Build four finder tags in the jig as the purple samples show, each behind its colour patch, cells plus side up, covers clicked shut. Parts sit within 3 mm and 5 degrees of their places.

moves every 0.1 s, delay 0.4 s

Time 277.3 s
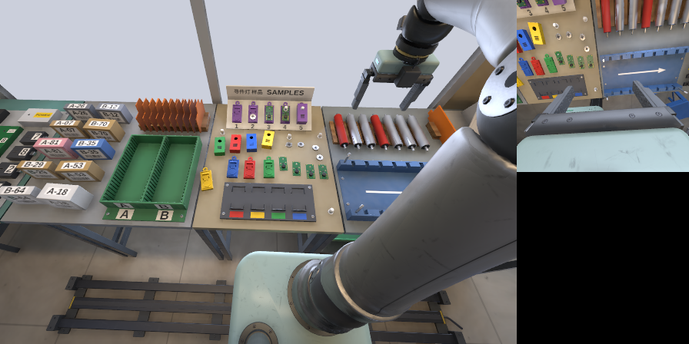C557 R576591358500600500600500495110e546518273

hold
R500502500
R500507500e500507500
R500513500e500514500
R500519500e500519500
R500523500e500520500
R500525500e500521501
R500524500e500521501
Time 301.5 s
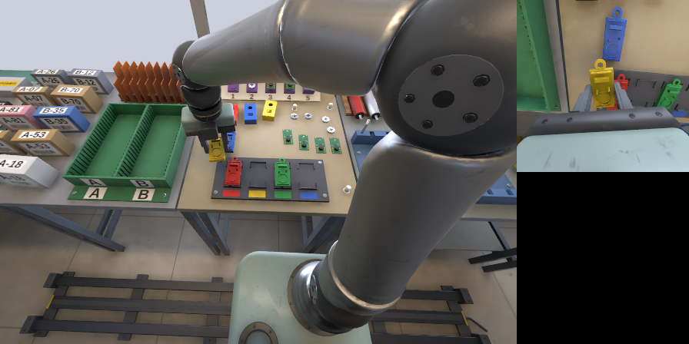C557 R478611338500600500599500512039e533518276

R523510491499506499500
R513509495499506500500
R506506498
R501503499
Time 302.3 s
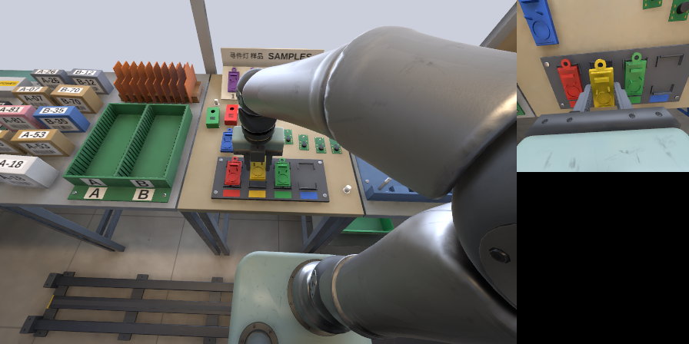C557 R500617329500600500600500497039e533516257

R500502500
R500511500
R500520500
R500519500
R500513500
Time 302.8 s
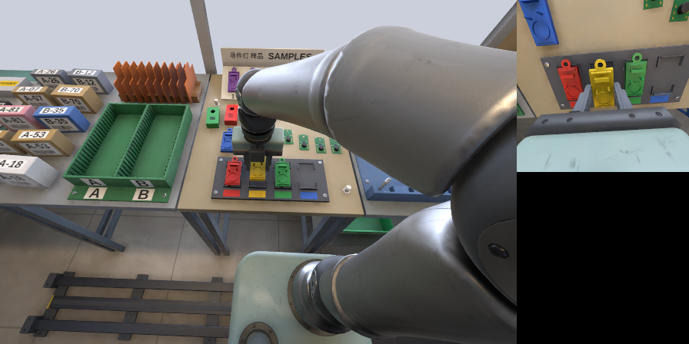C557 R500618329500600500600500497039e533516257

R500507500
hold
hold
R500500500500501500510
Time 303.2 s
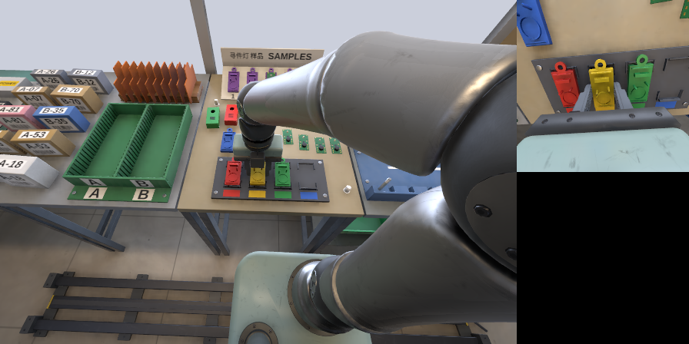C557 R500625329500600500600500497039e534516262

R500500500500501500508
R500499500500500500500
R500497500
R499487501
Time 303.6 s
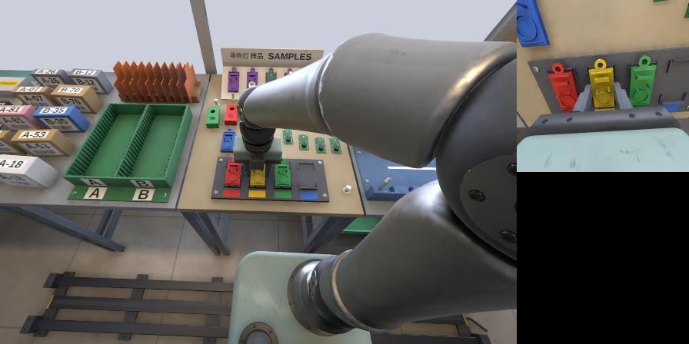C557 R500626329500600500600500497047e534516263

R496478505
R486478519
R475485534
R468493542
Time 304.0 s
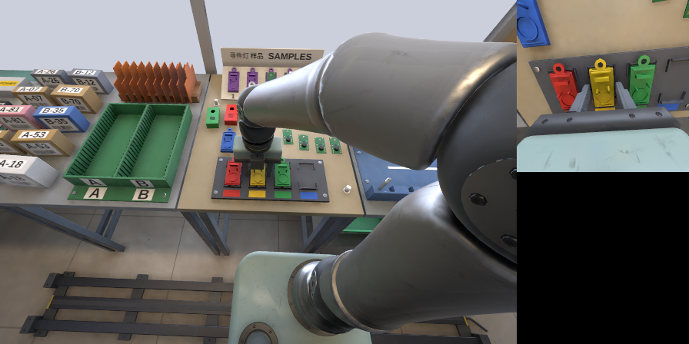C557 R500623330500600500600500497047e534516261

R467499543
R469504542e502515559
R472506537
R479506528
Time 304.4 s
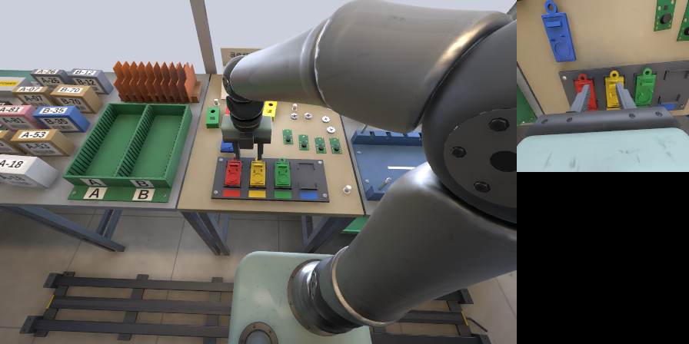C557 R490616342500600500600500497047e535518275

R487505517
R494503508
hold
hold
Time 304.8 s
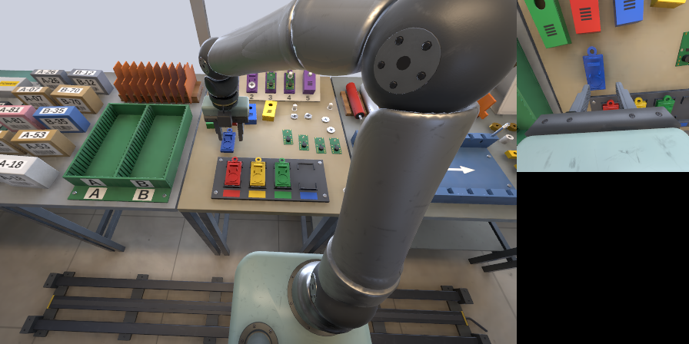C557 R478618358500600499600500497047e534524297

hold
R500511500
R500521500
R500521500
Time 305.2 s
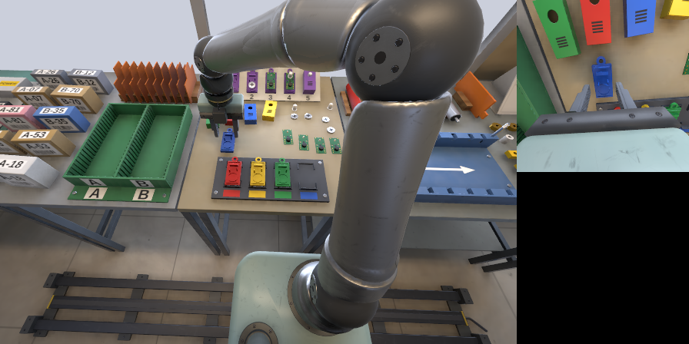C557 R476619360500600500600500497047e534526300

R501515500
R501508500
hold
R500500500
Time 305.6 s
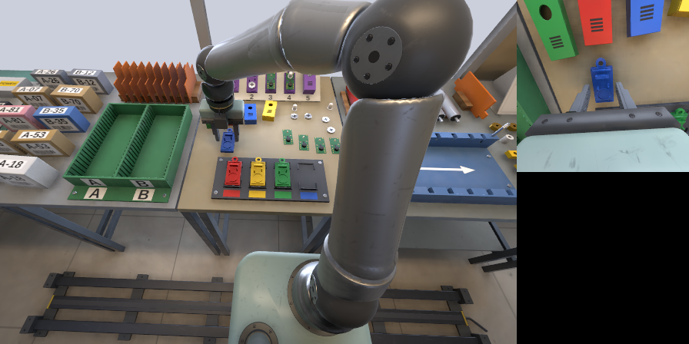C557 R476626360500600500600500497047e533527302

R500500500500500500488
hold
hold
hold
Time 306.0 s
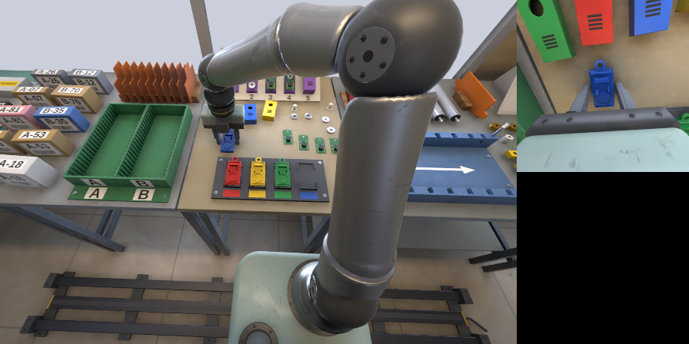C557 R477628360500600500600500497047e533527303

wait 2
R502489499
R506478496
R519473490
R531475483
R539479478
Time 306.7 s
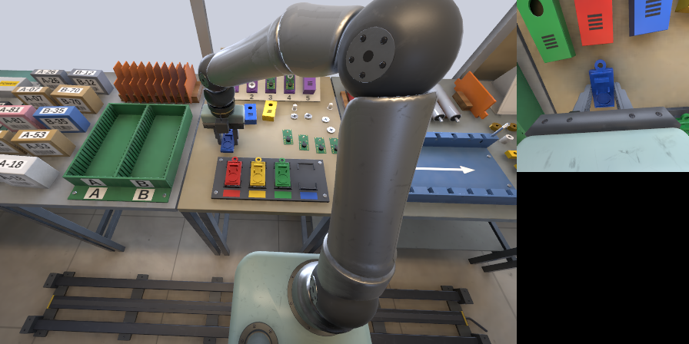C557 R477627360500600500600500497039e533527302

R542486476
R544491475
R544494474
R545497474
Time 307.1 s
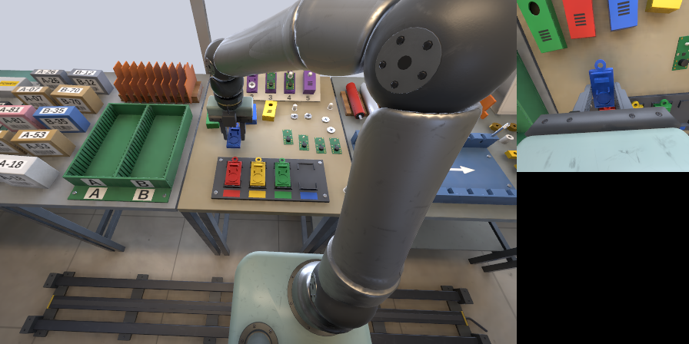C557 R487616355500600500600500497039e537520286

R545500475
R545503475
R544504476
R538506479
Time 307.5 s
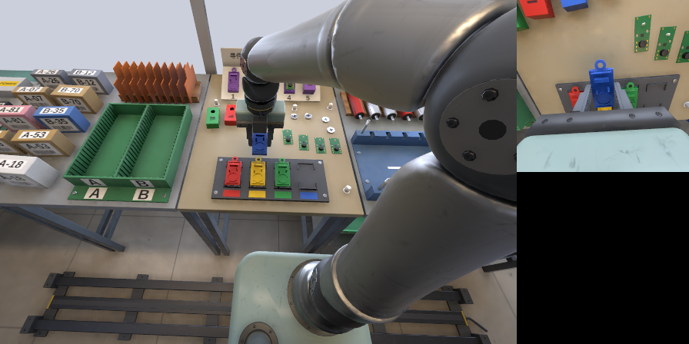C557 R506612344500600500600500497039e535516264

R530508483
R521508488
R512507493
R506505497
